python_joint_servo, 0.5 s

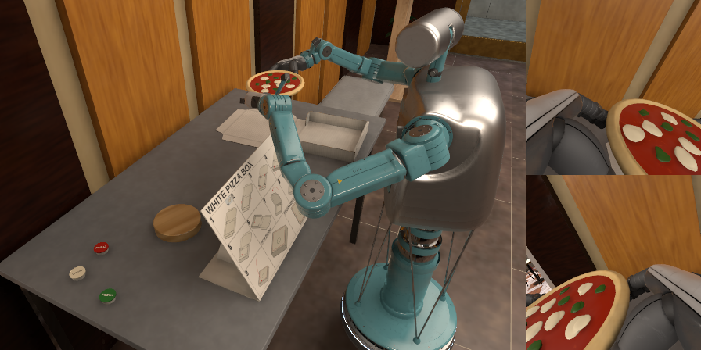R joints 72 48 -45 105 80 -49 73, 580 -106 318, 0 90 -44, 100 -3 -5, 96, tips 16 -7 123, 21 101 125, 4 106 126. L joints 74 37 -48 105 68 -51 83, 581 36 318, -1 -90 -43, -100 -1 4, 93, tips 18 7 123, 21 -96 127, 4 -106 125. Torso joints 259. Base. Camera 157 1154 885, 29 -75 -59, -94 -35 -2
right.servo_j([1.257, 0.831, -0.784, 1.837, 1.389, -0.860, 1.280])
right.gripper.move(0.096)
right.move_thumb(0.016, -0.007, 0.123)
right.move_index(0.021, 0.101, 0.125)
right.move_middle(0.004, 0.106, 0.126)
left.servo_j([1.292, 0.650, -0.836, 1.831, 1.180, -0.895, 1.445])
left.gripper.move(0.093)
left.move_thumb(0.018, 0.007, 0.123)
left.move_index(0.021, -0.096, 0.127)
left.move_middle(0.004, -0.106, 0.125)
torso.move(0.259)
base.move(0.000, 0.000, 0.000)

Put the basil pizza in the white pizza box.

right.servo_j([1.260, 0.831, -0.785, 1.840, 1.384, -0.862, 1.286])
right.gripper.move(0.092)
right.move_thumb(0.017, -0.008, 0.123)
right.move_index(0.021, 0.094, 0.127)
left.servo_j([1.292, 0.651, -0.835, 1.833, 1.180, -0.896, 1.447])
left.move_thumb(0.019, 0.007, 0.123)
left.move_index(0.021, -0.095, 0.127)
base.move(-0.008, -0.021, -0.004)
